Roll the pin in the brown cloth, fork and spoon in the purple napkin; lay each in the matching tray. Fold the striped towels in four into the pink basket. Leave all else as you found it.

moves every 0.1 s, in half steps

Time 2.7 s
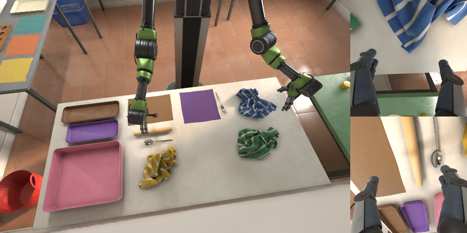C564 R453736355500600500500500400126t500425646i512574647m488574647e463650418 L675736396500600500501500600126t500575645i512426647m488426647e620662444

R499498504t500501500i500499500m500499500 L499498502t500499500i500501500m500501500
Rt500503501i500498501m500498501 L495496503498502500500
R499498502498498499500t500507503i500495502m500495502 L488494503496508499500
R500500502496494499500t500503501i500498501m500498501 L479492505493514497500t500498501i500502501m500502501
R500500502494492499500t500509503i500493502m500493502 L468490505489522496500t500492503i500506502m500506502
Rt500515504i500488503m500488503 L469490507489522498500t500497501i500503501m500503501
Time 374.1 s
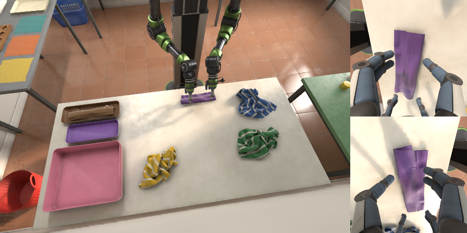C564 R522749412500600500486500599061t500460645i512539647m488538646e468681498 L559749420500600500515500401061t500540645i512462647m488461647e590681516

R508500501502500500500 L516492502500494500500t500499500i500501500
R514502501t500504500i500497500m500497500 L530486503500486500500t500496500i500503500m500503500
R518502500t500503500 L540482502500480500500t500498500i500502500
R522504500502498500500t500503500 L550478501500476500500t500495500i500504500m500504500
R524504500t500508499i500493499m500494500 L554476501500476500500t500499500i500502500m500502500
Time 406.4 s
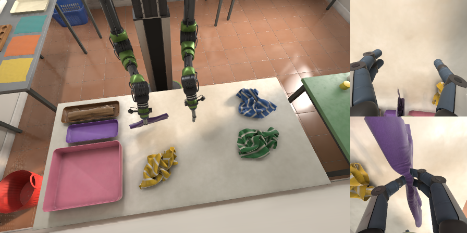C564 R453731357493600498486501599000t500495643i512507645m488507645e420678455 L523738375500600500528500404110t500564646i512437647m488438647e519680479

B500495500
B500495500
B500495500
B500496500
B500496500
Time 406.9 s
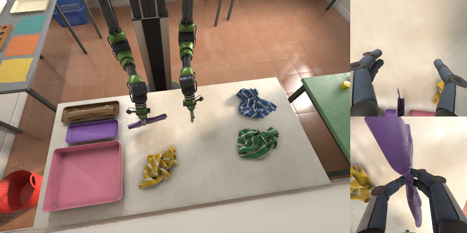C564 R450731357493600498486501599000t500495643i512507645m488507645e417678455 L520738375500600500528500404110t500564646i512437647m488438647e516680478

B500497500
B500497500
B500497500
hold
B500498500
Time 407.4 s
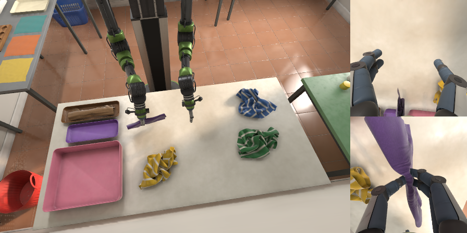C564 R449731357493600498485501599000t500495643i512507645m488507645e416678454 L519738375500600500528500404110t500564646i512437647m488438647e515680478

hold
R500498502 B500499500
hold
hold
B500499500
hold
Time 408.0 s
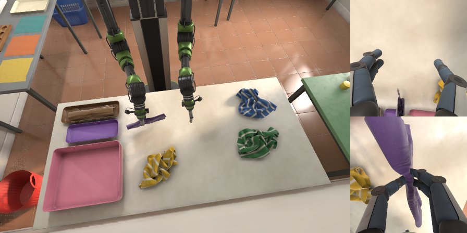C564 R449731357493600498486501599000t500495643i512507645m488507645e415678454 L518738374500600500528500404110t500564646i512437647m488438647e514680478

B500498500
hold
B500498500
B500498500
B500497500
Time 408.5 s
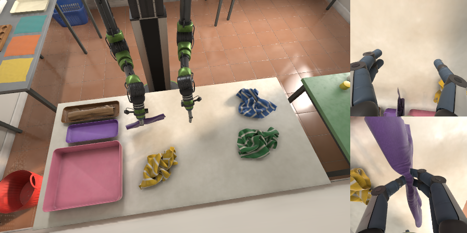C564 R448731356493600498486501599000t500495643i512507645m488507645e414678454 L517738374500600500528500404110t500564646i512437647m488438647e513680478

B500497500
B500496500
B500496500
B500496500
B500495500
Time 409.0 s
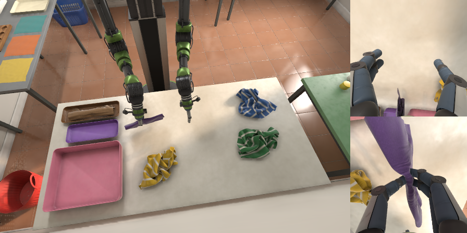C564 R446731356493600498486501599000t500495643i512507645m488507645e413678454 L515738374500600500528500404110t500564646i512437647m488438647e511680478

B500495500
B500495501
B500495500
B500495500
B500495500
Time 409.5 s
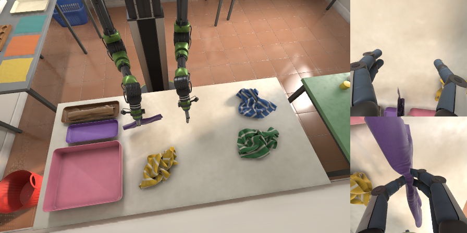C564 R443731356493600498485501599000t500495643i512507645m488507645e410678453 L513738374500600500529500404110t500564646i512437647m488438647e509680477

B500495500
B500494500
B500494500
B500494500
B500495500
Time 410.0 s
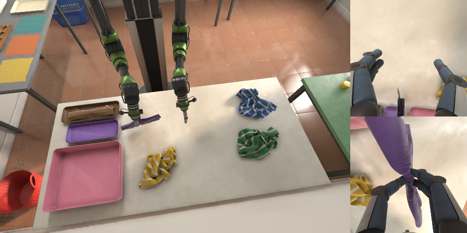C564 R440731355493600498485501599000t500495643i512507645m488507645e407678453 L510738373500600500529500404110t500564646i512437647m488438647e506680477

B500495500
B500495500
B500495500
B500496501
B500496500
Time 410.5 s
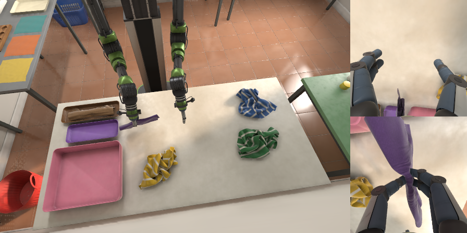C564 R438731355493600498485501599000t500495643i512507645m488507645e404678453 L507738373500600500529500404110t500564646i512437647m488438647e503680476

B500496500
B500496500
B500496500
B500497500
B500497500
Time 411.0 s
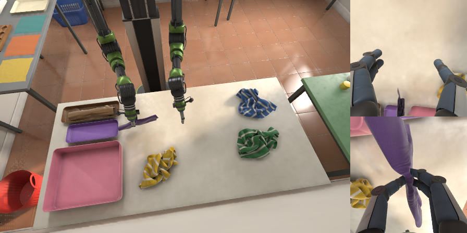C564 R436731355493600498485501599000t500495643i512507645m488507645e402678452 L505738373500600500529500404110t500564646i512437647m488438647e501680476

hold
B500498500
hold
B500499500
hold
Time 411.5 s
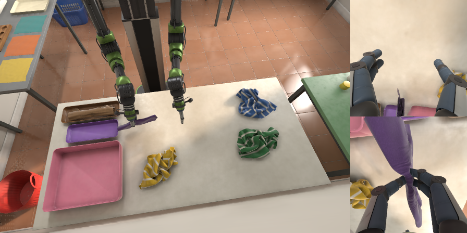C564 R435731354493600498485501599000t500495643i512507645m488507645e401678452 L504738372500600500529500404110t500564646i512437647m488438647e500680476

hold
B500499500
hold
B500499500
B500498500
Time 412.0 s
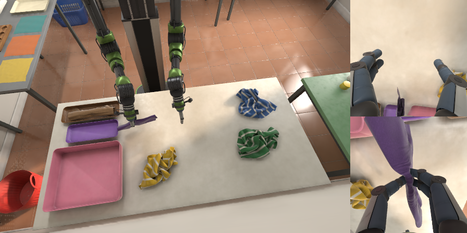C564 R434731354493600498485501599000t500495643i512507645m488507645e401678452 L504738372500600500529500404110t500564646i512437647m488438647e500680476

hold
B500497500
B500497500
B500497500
B500497500
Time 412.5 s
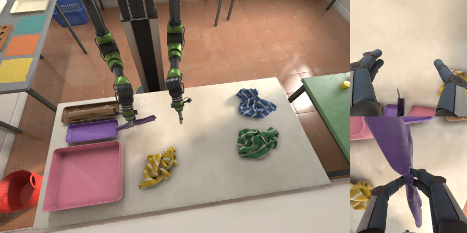C564 R433731354493600498485501599000t500495643i512507645m488507645e400678452 L502738372500600500529500404110t500564646i512437647m488438647e498680476

B500496500
B500495501
B500495500
B500495500
B500496500
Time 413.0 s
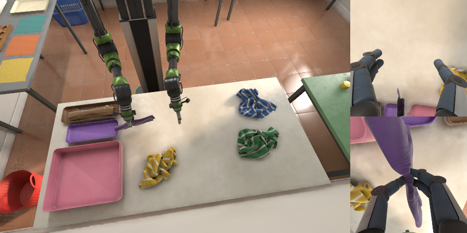C564 R430731354493600498485501599000t500495643i512507645m488507645e397678452 L500738372500600500529500404110t500564646i512437647m488438647e496680475

B500495500
B500495500
B500495500
B500495500
B500494500
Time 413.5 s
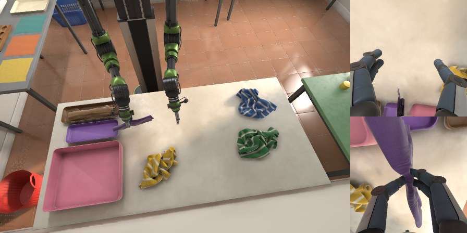C564 R428731353493600498485501599000t500495643i512507645m488507645e395678451 L497738372500600500529500404110t500564646i512437647m488438647e493680475

B500494500
B500494500
B500495500
B500495501
B500495500
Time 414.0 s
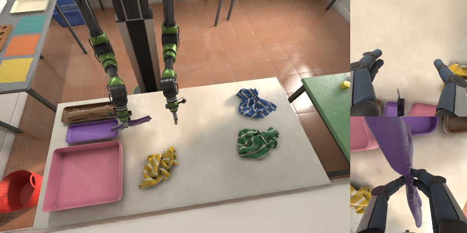C564 R425731353493600498485501599000t500495643i512507645m488507645e392678451 L495738371500600500529500404110t500564646i512437647m488438647e490680475

B500495500
B500496500
B500496500
B500496500
B500496500
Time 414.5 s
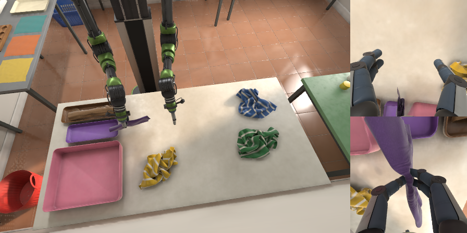C564 R423731353493600498485501599000t500495643i512507645m488507645e389678450 L492738371500600500529500404110t500564646i512437647m488438647e488680474

B500496500
B500497500
B500497500
hold
B500498500
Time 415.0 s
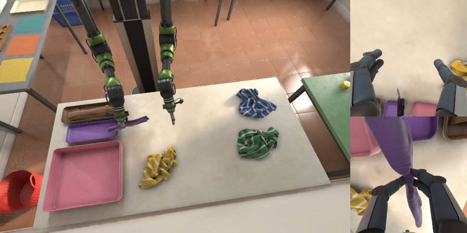C564 R421731352493600498485501599000t500495643i512507645m488507645e388678450 L491738371500600500529500404110t500564646i512437647m488438647e486680474

hold
B500498500
hold
hold
hold
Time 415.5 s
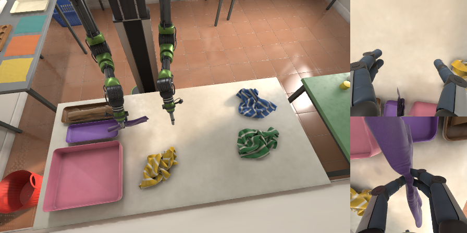C564 R420731352493600498485501599000t500495643i512507645m488507645e387678450 L490738370500600500529500404110t500564646i512437647m488438647e486680474

hold
B500499500
hold
B500498501
B500497500
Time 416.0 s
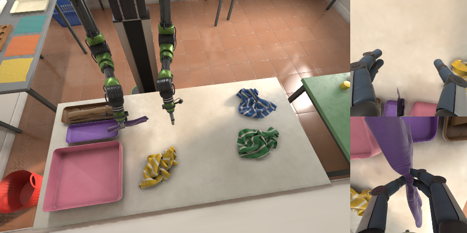C564 R420731352493600498485501599000t500495643i512507645m488507645e387678450 L490738370500600500529500404110t500564646i512437647m488438647e485680474

B500496500
B500497500
B500497500
B500496500
B500496500
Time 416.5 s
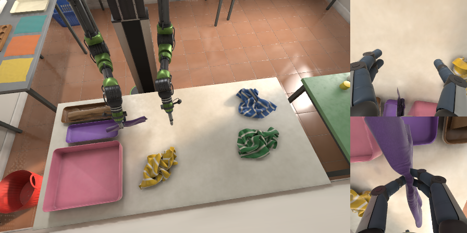C564 R418731352493600498485501599000t500495643i512507645m488507645e385678450 L488738370500600500529500404110t500564646i512437647m488438647e483680474

B500496500
B500495500
B500494500
B500495500
B500495500
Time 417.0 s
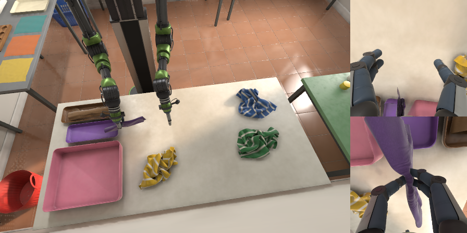C564 R415731352493600498485501599000t500495643i512507645m488507645e382678449 L485738370500600500529500404110t500564646i512437647m488438647e481680473

B500495500
B500494500
B500495500
B500495501
B500495501
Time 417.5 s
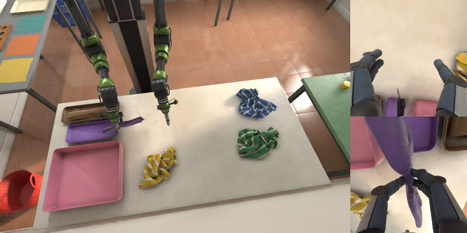C564 R413731351493600498485501599000t500495643i512507645m488507645e379678449 L482738369500600500529500404110t500564646i512437647m488438647e478680473

B500494500
B500494500
B500495500
B500495500
B500495500
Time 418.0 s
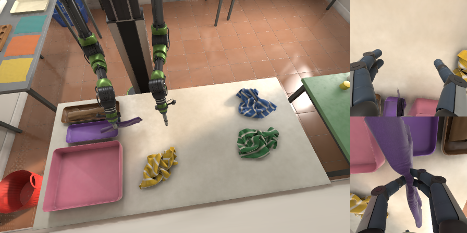C564 R410731351493600498485501599000t500495643i512507645m488507645e377678448 L479738369500600500529500404110t500564646i512437647m488438647e475680472

B500496500
B500496500
B500496500
B500496500
B500497500
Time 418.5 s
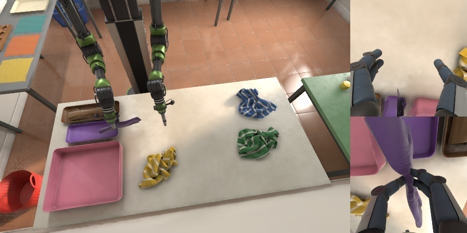C564 R408731350493600498485501599000t500495643i512507645m488507645e374678448 L477738369500600500529500404110t500564646i512437647m488438647e473680472

B500497500
hold
B500498500
hold
hold
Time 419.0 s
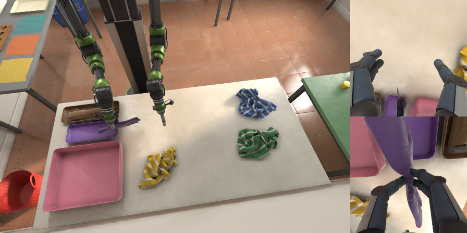C564 R407731350493600498485501599000t500495643i512507645m488507645e373678448 L476738369500600500529500404110t500564646i512437647m488438647e472680472

B500499500
hold
hold
B500499500
B501497500
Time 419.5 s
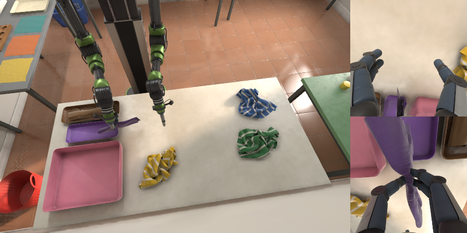C564 R406731350493600498485501599000t500495643i512507645m488507645e373678448 L476738368500600500529500404110t500564646i512437647m488438647e471680472

B501495500
L498498500 B500493500
B499492500
B500491500
B500491500
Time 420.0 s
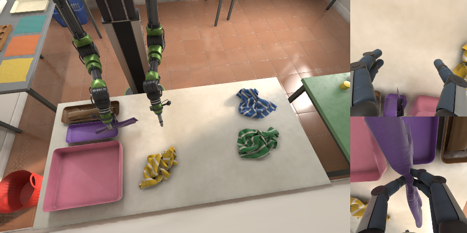C564 R402731350493600498485501599000t500495643i512507645m488507645e369678447 L472738368500600500529500404110t500564646i512437647m488438647e468680471

B500490500
B500488501
B500487501
B500486500
B500485500
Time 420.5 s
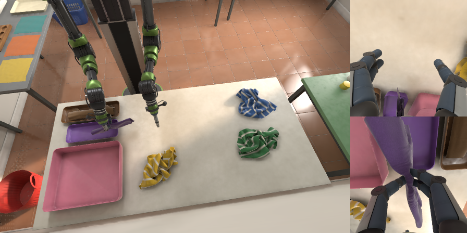C564 R396731348493600498485501599000t500495643i512507645m488507645e363678446 L465738367500600500529500404110t500564646i512437647m488438647e461680470

B500485500
B500484500
B500484500
B500483501
B500483501
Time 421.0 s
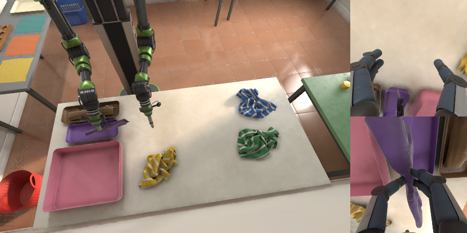C564 R388731347493600498485501599000t500495643i512507645m488507645e354678445 L457738365500600500529500404110t500564646i512437647m488438647e453680469

B500482500
B500483500
B500483500
B500483500
B500482500
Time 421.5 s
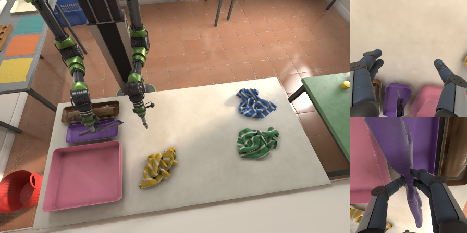C564 R378731346493600498485501599000t500495643i512507645m488507645e345678443 L448738364500600500529500404110t500564646i512437647m488438647e444680468

B501483501
B501484501
B500484500
B499485500
B500486500
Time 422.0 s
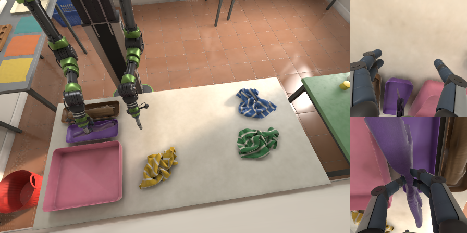C564 R370731344493600498485501599000t500495643i512507645m488507645e336678442 L439738363500600500529500404110t500564646i512437647m488438647e435680466

B500487500
B500487500
B500488500
B500489500
B500490500
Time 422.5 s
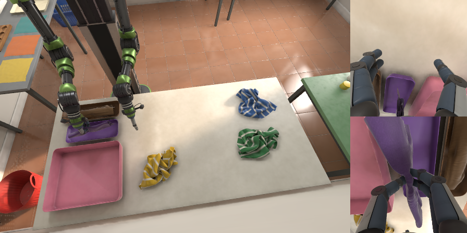C564 R363731343493600498485501599000t500495643i512507645m488507645e330678441 L433738362500600500529500404110t500564646i512437647m488438647e428680465

B500492501
B500493501
B500494500
B500496500
B500497500
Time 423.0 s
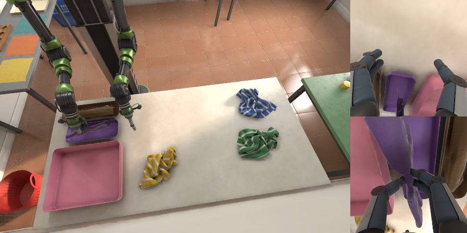C564 R361731343493600498484501599000t500495643i512507645m488507645e326678440 L430738361500600500530500404110t500564646i512437647m488438647e425680465

hold
hold
hold
hold
hold
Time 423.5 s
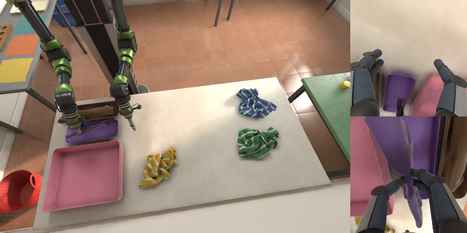C564 R360731343493600498484501599000t500495643i512507645m488507645e326678440 L430738361500600500530500404110t500564646i512437647m488438647e424680465

hold
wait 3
R498500500500502500500
R498504496498504500500
R497508490498506502500
R495512486496508502500
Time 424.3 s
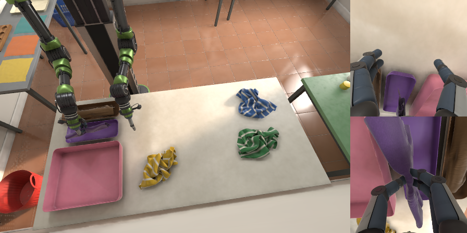C564 R360732342492600498487501599000t500495643i512507645m488507645e326678440 L430738361500600500530500404110t500564646i512437647m488438647e424680465

R495514484496508502500
R495518486496508502500
R495518488496508502500
R495520488494508502500
R495522490494508502500
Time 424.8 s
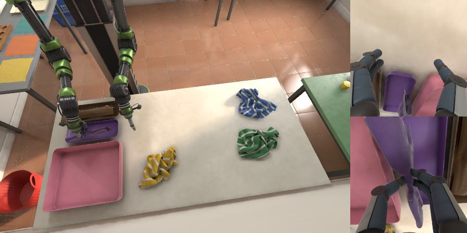C564 R359737338490599495493504600000t500495643i512507645m488507645e327677437 L430738361500600500530500404110t500564646i512437647m488438647e424680465

R495524492494508504500
R498524494494508502500
R498526496494506502500
R498524500
R498522504496502502500
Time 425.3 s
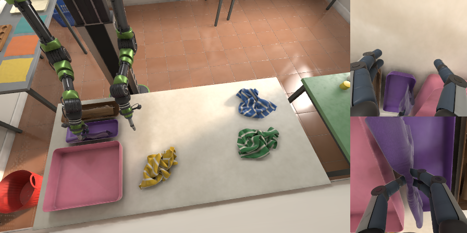C564 R358742337488599493497507600000t500495643i512507645m488507645e328677436 L430738361500600500530500404110t500564646i512437647m488438647e424680465

R497520510496502500500
R495520516
R496518522496500498500
R496516524
R496516524
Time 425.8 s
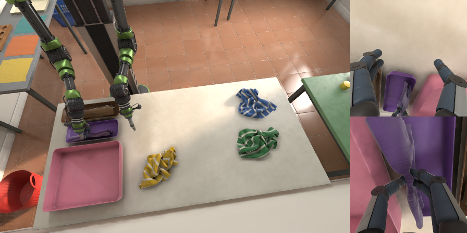C564 R358746340489599490497509600000t500495643i512507645m488507645e327678440 L430738361500600500530500404110t500564646i512437647m488438647e424680465

R496516524496500500500
R498516522
R498514524
R496514524
R496512524
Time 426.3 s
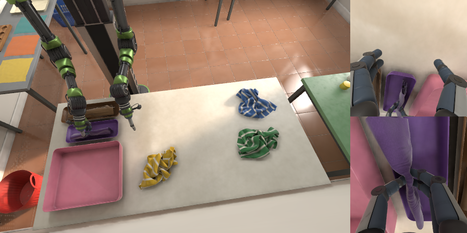C564 R357750345488599489497511599000t500495643i512507645m488507645e325679444 L430738361500600500530500404110t500564646i512437647m488438647e424680465

R496512524
R496512526
R496512526
R498510524
R497508520
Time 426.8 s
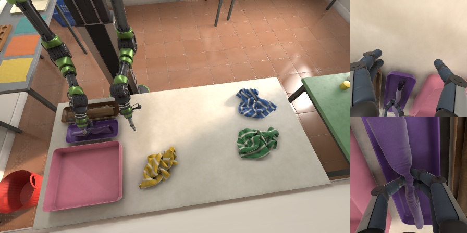C564 R356753350488599489497511599000t500495643i512507645m488507645e324680448 L430738361500600500530500404110t500564646i512437647m488438647e424680465

R497506514
hold
R498500504
Rm500491496
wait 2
R500498504
R498498506
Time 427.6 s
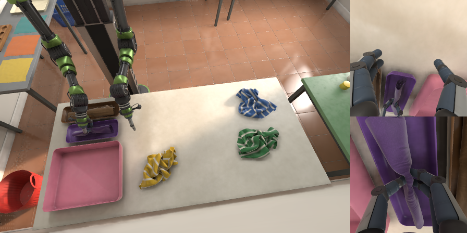C564 R356754351488599489497511599000t500495643i512507645m488507645e323680449 L430738361500600500530500404110t500564646i512437647m488438647e424680465

R499500508
R499502510
R499502512
R499502512502500498500
R499504510
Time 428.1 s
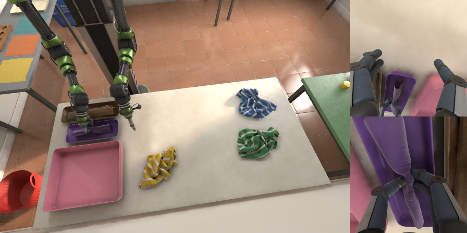C564 R356754353489599489497511599000t500495643i512507645m488507645e322681451 L430738361500600500530500404110t500564646i512437647m488438647e424680465

R498504506504500498500
R498506502506502498500
R500506498510506497500
R500506496514508495500
R500506494516508495500
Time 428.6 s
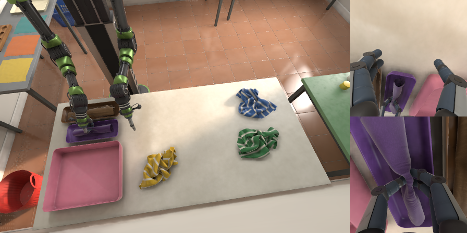C564 R356756353491599495500505600000t500495643i512507645m488507645e323680448 L430738361500600500530500404110t500564646i512437647m488438647e424680465

R500506494516508495500
R500506494516506497500
R500506494514506497500
R500508494514506495500
R500506496512506495500
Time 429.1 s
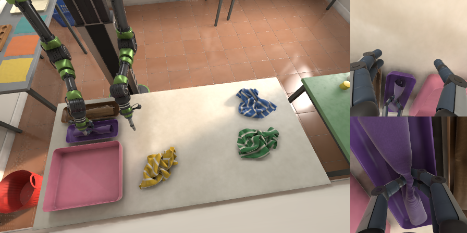C564 R356757352494600506505494600000t500495643i512507645m488507645e325679442 L430738361500600500530500404110t500564646i512437647m488438647e424680465

R500506496510504497500
R500504496
R500502498
hold
hold
hold
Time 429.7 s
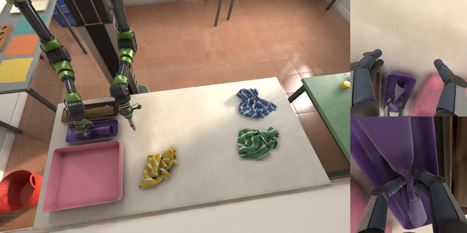C564 R356758351495599510507490599000t500495643i512507645m488507645e326678439 L430738361500600500530500404110t500564646i512437647m488438647e424680465

hold
Ri500491496
Rt500504498i500495498m500496498
R500500500502502498500t500496501i500502500m500502500
Rt500490503i500507502m500507502
R500500500500502498500t500488504i500509502m500509502
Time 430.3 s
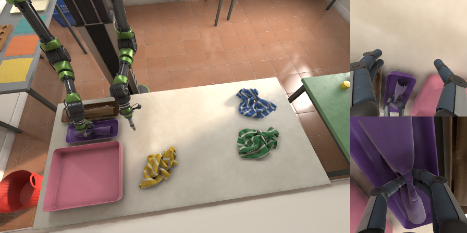C564 R356758351496599511507489599002t500491643i512511646m488511646e326678439 L430738361500600500530500404110t500564646i512437647m488438647e424680465

R498500500t500487503
R498500500498500498500t500486502i500506500m500506500
Rm500503500
Rt500488501i500504500m500504500
R500500500498498498500t500490501i500505500m500505500
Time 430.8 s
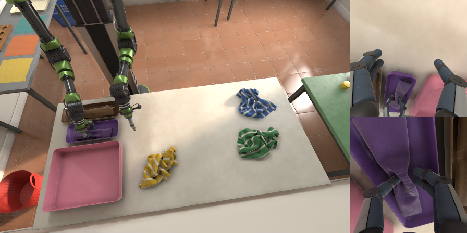C564 R356758351497599510508490599023t500477646i512518647m488518647e326678439 L430738361500600500530500404110t500564646i512437647m488438647e424680465

Rt500491500i500505500m500505500
R500500500496498498500t500491500i500506500m500506500
R500498500496498498500
R500498500496498498500t500494500i500505500m500505500
R500498500496498498500
